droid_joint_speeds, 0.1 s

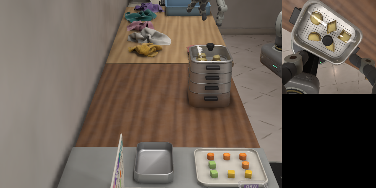R joints -35 -17 -35 120 -37 88 51, 398 -52 359, 1 -3 -100, 30 -95 3, 79, tips 0 -52 176, 30 124 157, 0 50 178, -30 124 157. Torso joints 716. Base. Camera 972 1703 788, -14 -91 -39, -99 16 -2

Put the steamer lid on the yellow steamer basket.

done
